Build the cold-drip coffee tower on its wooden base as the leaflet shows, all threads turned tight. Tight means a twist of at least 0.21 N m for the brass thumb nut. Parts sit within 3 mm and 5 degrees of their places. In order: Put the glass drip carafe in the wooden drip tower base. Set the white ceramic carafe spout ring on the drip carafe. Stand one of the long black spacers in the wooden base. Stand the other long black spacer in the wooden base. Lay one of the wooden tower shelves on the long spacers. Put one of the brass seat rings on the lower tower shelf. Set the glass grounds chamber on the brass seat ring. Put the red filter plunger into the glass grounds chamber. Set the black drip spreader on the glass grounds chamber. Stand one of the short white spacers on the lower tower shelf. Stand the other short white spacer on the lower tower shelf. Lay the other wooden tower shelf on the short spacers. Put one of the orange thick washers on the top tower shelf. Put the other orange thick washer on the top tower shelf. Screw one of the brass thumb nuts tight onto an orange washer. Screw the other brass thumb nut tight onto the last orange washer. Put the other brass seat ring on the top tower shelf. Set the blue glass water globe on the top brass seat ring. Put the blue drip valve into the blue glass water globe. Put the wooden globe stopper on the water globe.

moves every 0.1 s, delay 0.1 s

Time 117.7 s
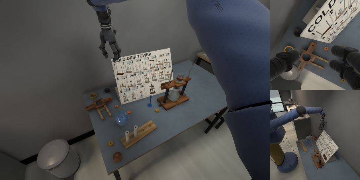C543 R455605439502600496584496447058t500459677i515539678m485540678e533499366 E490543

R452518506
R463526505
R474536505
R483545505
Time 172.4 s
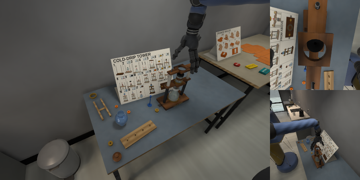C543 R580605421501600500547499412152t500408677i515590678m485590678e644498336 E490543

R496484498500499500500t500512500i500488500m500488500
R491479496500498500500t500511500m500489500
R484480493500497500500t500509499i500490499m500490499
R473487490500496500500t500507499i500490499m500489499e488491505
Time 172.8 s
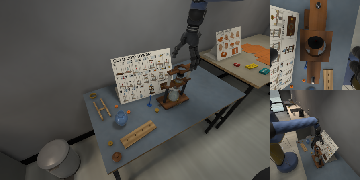C543 R577599420501600500548500413136t500420677i515578679m485578679e643495336 E490543

R461497487500496500500t500506500i500489500m500489500e484493510
R452508483500497500500t500506500i500488500m500488500e482500515
R448517481500497500500t500507500i500488500m500488500e480504518
R447523481500497501500t500508500i500488500m500488500e477507521
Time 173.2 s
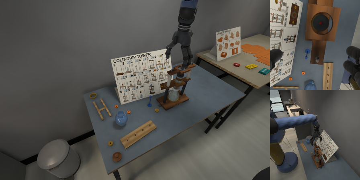C543 R560600414501600500553499415114t500428677i515565678m485564678e635493341 E490543

R447526481500497501500t500508500i500488500m500488500e477510522
R448529481t500508500i500488500m500488500e475513524
R449531481500498501500t500509500i500488496m500488496e473514524
R449533481500498501500t500509500i500488491m500488490e472515524
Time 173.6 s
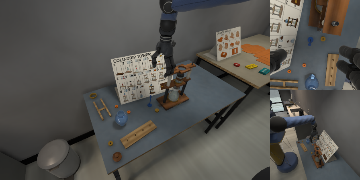C543 R537612406501600500556499417090t500437677i515550678m485550678e622496351 E490543

R451536482500497501500t500510500i500487485m500487484e469518525
R453537483500497501500t500510500i500488486m500489486e468521525
R455540483500497501500t500511494i500490490m500489491e468523524
R458543484500497501500t500512489i500491496m500491497e469525523
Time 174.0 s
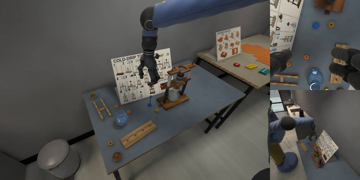C543 R517628399501600500559499420062t500449677i515534662m485534662e607503362 E490543

R461545486500497501500t500512485i500498499m500496499e468529523
R465548487500497501500t500513487i500496500m500496500e469532521
R469551488501497501500t500510492m500498500e471534519
R473554489501497501500t500507496e471539518
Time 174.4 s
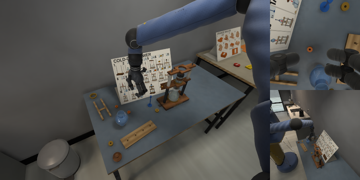C543 R500649393501600499563499423039t500466661i515528660m485527660e592516371 E490543

R478556491501497501500t500505499e474540516
R484556493500497501500t500495503i500498499m500498499e479540513
R490552496500497501500t500502500i500499500m500501500e484538510
R495543497m500501500
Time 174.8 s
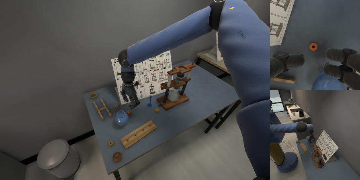C543 R492674390500600499567499426034t500469660i515526660m485525660e581532377 E490543

R498530498501499500500i500501500m500501500
R499516498
R499505499501499501500t500501500
hold
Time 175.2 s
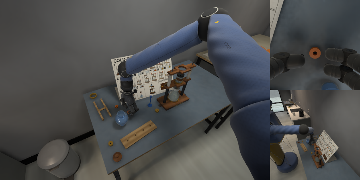C543 R491686389500600499568499427031t500472658i515526660m485526660e579539378 E490543

hold
R500506500
R500512501
R500514500
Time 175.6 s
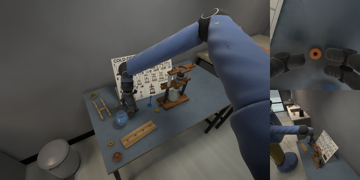C543 R491688390500600500568500427031t500472659i515526660m485526660e579541379 E490543

R499511500
R499506499
hold
hold
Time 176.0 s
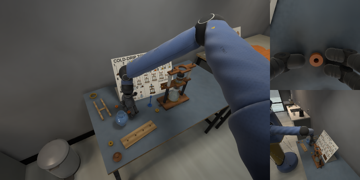C543 R491692390500600500568500427031t500472659i515526660m485526660e578543379 E490543

Rt500504500i500496500m500496500
Rt500505500i500495500m500495500
hold
Rt500503500i500495500m500495500
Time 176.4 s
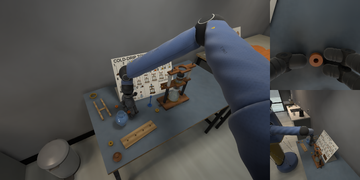C543 R491692390500600500568500427023t500477659i515522660m485522660e578543379 E490543

Rt500502500i500495500m500495500
Rt500503500i500495500m500495500
Rt500503500i500495500m500495500
Rt500504500i500495500m500495500
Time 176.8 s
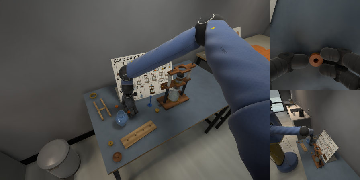C543 R491692390500600500568500427015t500479659i515517660m485517660e578543379 E490543

Rt500504500i500495500m500495500
Rt500499500i500495500m500501500
Rt500501499i500499499m500499499
Rt500503497i500498498m500498498
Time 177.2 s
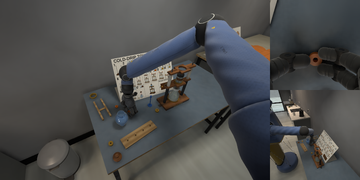C543 R491692390500600500568500427012t500480659i515514661m485515660e578543379 E490543

R500498499t500503498i500500498m500498499
R500488499t500502499m500499500
R499476499i500499499m500498499e502484498
R500462499
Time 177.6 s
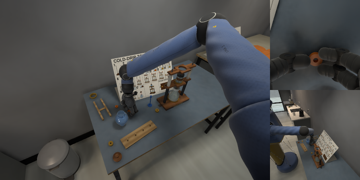C543 R491688390500600500568500427011t500481658i515515660m485515660e579539378 E490543

R501451500
R503443501i500498499
R506440503500501499500e513461490
R509439503t500502499e515460488
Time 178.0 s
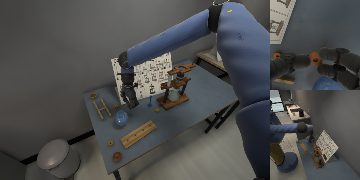C543 R493665391500600501568501427011t500481658i515515660m485515660e585524375 E490543

R512439504i500497499m500497498e519463486
R516440505t500503499m500496498e523466484
R520442507e525466482
R525444509
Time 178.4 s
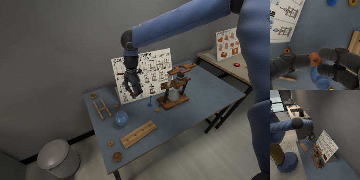C543 R500639393500600501568501427011t500481658i515515660m485515660e595507367 E490543

R529447510
R534452512
R539456514e532480478
R544461516e531483478
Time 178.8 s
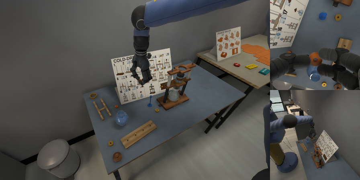C543 R515618399500600500568501427011t500481658i515515660m485515660e610496358 E490543

R547466516e532488478
R550473517e532493479
R552478518e531496480
R554482519e530499482
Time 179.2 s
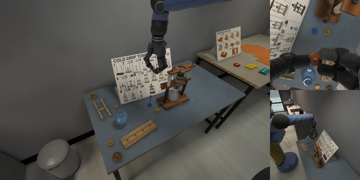C543 R537605407499600500568501427011t500481658i515515660m485515660e624492348 E490543

R555486519e528502483
R555488519e525503484
R556490519e523504485
R556490520e521504487
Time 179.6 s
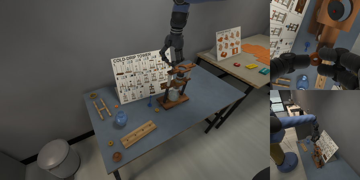C543 R562601416499600500568500427011t500481658i515515660m485515660e637493340 E490543

R555492519e518505489
R555495519e516506490
R553498518e513508493
R545503516e510509496
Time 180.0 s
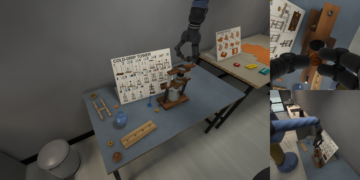C543 R586599425499600500568500427011t500481658i515515660m485515660e644495334 E490543

R535508512e506509500
R522511507
R511512503
R503507501
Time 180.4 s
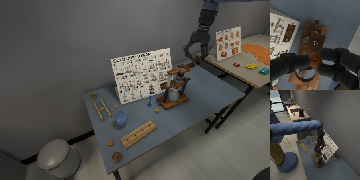C543 R597604429500600500568500427011t500481658i515515660m485515660e647498334 E490543

hold
Rt500502500i500496498
hold
hold
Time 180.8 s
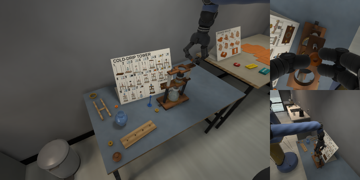C543 R597605429500600500568500427011t500481659i515514660m485514660e647498334 E490543

hold
R502500502499500499500
R504502504497500498500
R504504505497500498500
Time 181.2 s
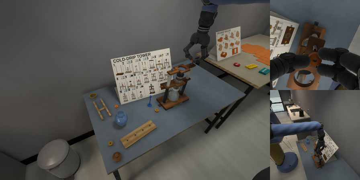C543 R598605431502600498568497427011t500481659i515514660m485514660e644498336 E490543

R503504503498500498500
R502501500
hold
R500498498
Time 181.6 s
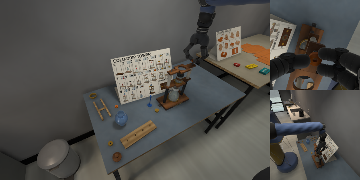C543 R600607431503600496568495427011t500481659i515514660m485514660e643498338 E490543

hold
hold
R499499500
R499500500
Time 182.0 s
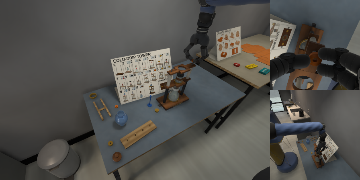C543 R600607432503600496568495427011t500481659i515514660m485514660e642498338 E490543

R499501499
R499502498
R499503498
R499503499
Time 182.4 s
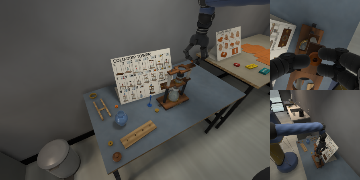C543 R600609432503600496568495427011t500481659i515514660m485514660e643499338 E490543

R499501499
hold
hold
R499502498
R499506498
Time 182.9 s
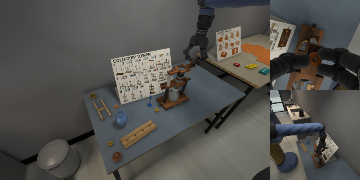C543 R600609432503600496568495427011t500481659i515514660m485514660e643500339 E490543

R499507498
R499505499
R499502499
hold
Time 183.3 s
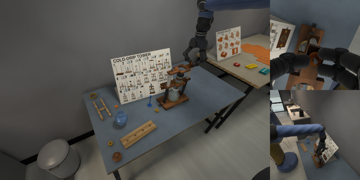C543 R600613432503600496568495427011t500481659i515514660m485514660e643501339 E490543

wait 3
Rt500502499i500498499m500498499
Rt500499500i500499500m500499500
Rt500498500i500502500m500502500
Rt500497500i500503500m500503500
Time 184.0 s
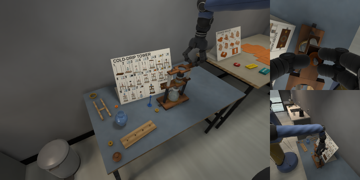C543 R600613432503600496568495427012t500480659i515514660m485514660e643501339 E490543

Rt500496500i500505500m500505500
Rt500492500i500511500m500510500
Rt500495500m500509500
hold
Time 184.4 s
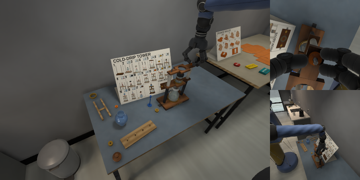C543 R600613432503600496568495427025t500474659i515521660m485521660e643501339 E490543

hold
hold
hold
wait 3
R499493499
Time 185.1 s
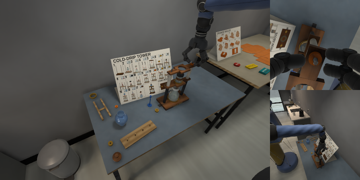C543 R600613432503600496568495427031t500472659i515526660m485526660e643501339 E490543

R499484499
R495476498500501500500e494490499
R489471496500502500500e492487499
R478471494500503500500e491488501
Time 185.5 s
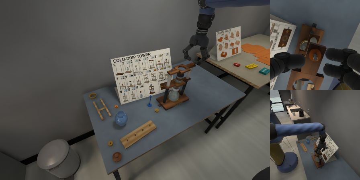C543 R598606431503600496567495426031t500472659i515526660m485526660e641497338 E490543

R466476492500503500500e488491505
R454485489500503500500e485493508
R444494487500503500500e481496512
R438500486500502501500e479499515
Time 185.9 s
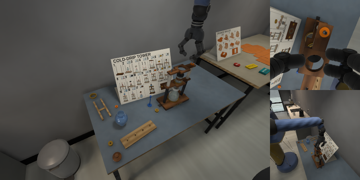C543 R582598428503600497563496423031t500472659i515526660m485526660e635492340 E490543

R437505486500502501500e477501518
R438509486500502501500e476503519
R438512486500502501500e474505520
R438515486e472507521
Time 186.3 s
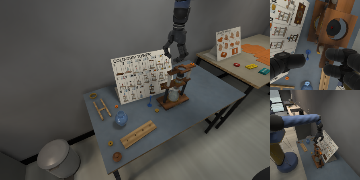C543 R556601422503600497561496421031t500472659i515526660m485526660e624492348 E490543

R439515486501501501500e470508521
R439516486501502501500e469510521
R440518486e467512522
R441520487500502501500e465513522
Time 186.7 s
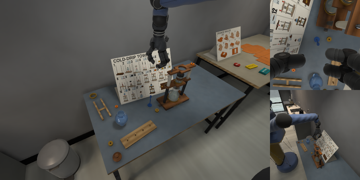C543 R529608417503600498559497419031t500472659i515526660m485526660e609494357 E490543

R442523487500502501500e463515522
R444526487501502501500e463517521
R445529487501502501500e462520520
R448533488501502501500e461524520
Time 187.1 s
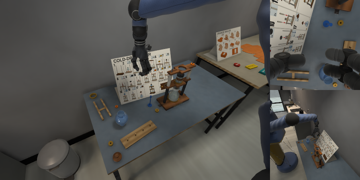C543 R505620411502600498557497418031t500472659i515526660m485526660e592501366 E490543

R449536489501503501500e462526519
R453540489e463529518
R457545489501502501500e466532516
R462549491501503501500e467536515
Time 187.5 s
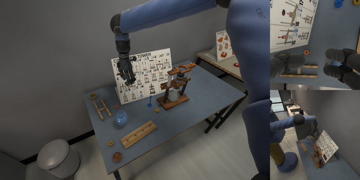C543 R484637407502600499554498416031t500472659i515526660m485526660e574512373 E490543

R467552492501503501500e470540514
R473555493501502501500e473541512
R479558494501502501500e477543510
R485557496501503501500e482543508
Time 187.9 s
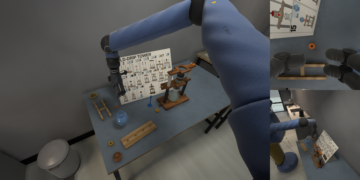C543 R470661404501600499550498414031t500472659i515526660m485526660e561529378 E490543

R491554497501503501500e486540506
R495545498
R498532499502501501500
R500517499
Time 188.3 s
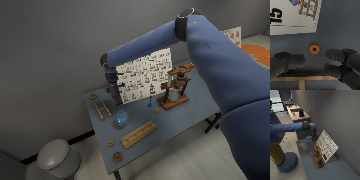C543 R466683403500600499547499412031t500472659i515526660m485526660e556543380 E490543

R501506499
hold
R499498499500500500500
hold
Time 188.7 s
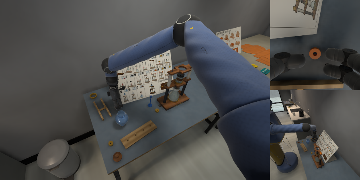C543 R466686403500600500547500412031t500472659i515526660m485526660e556544380 E490543

hold
R500505500
R500512501
R500514501
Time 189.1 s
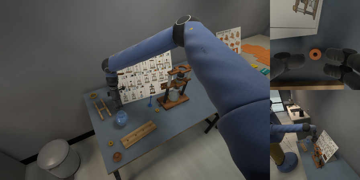C543 R466689403500600500547500412031t500472659i515526660m485526660e556546380 E490543

R500512500
hold
R500501499
hold
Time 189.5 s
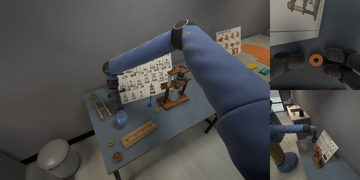C543 R466692403500600500547500412031t500472659i515526660m485526660e555548380 E490543

hold
Rt500506500i500496500m500496500
Ri500495500m500495500
Rt500506500
Ri500495500m500495500
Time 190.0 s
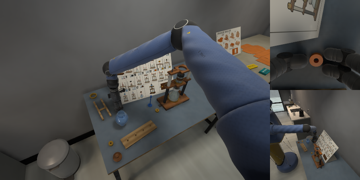C543 R466692404500600500547500412021t500478659i515522660m485522660e555549380 E490543

Rt500502500i500495500m500495500
Rt500502499i500495500m500495500
Rt500503499i500495500m500495500
Rt500504500i500495500m500495500
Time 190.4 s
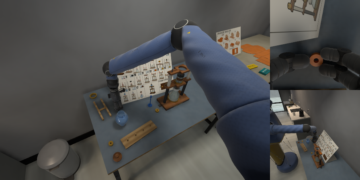C543 R466692404500600500547500412013t500481658i515517660m485516660e555549380 E490543

Ri500495500m500495500
Rt500499500i500500499m500499500
Rt500501498i500498498m500498498
Rt500503498i500498498
R500497499t500503498
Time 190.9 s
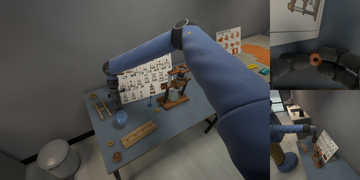C543 R466692404500600500547500412011t500481658i515515660m485515660e555549380 E490543

R500489499t500504498i500497499m500497498
R500478499
R503464499t500503499e505476498
R507453500
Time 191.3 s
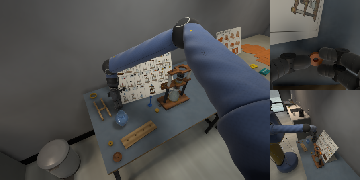C543 R467686403500600500547500412011t500482658i515515660m485515660e558542380 E490543

R515447500
R523446501
R530448501
R534450502e533468491
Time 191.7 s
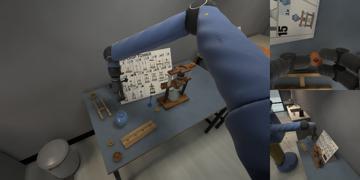C543 R475663404500600501547501412011t500482658i515515660m485515660e571526377 E490543

R538453502e536469489
R541456502e539472487
R544460502
R545461502
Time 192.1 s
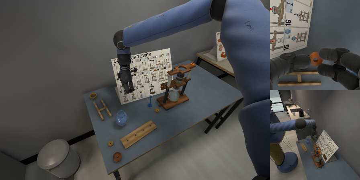C543 R492644405499600501547501412011t500482658i515515660m485515660e589514371 E490543

R547463502
R548464502e540481480
R549465502e539481478
R549466502
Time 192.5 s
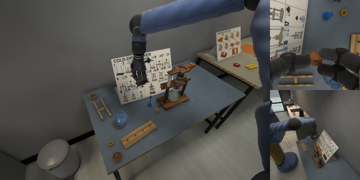C543 R513629406499600501547501412011t500482658i515515660m485515660e608504362 E490543

R549467502
R550467502
R550468502e534488475
R549470503
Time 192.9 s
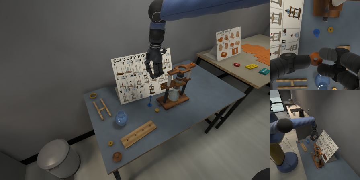C543 R535615408499600500547501412011t500482658i515515660m485515660e626499350 E490543

R544474502
R537479502
R528488501
R518496500
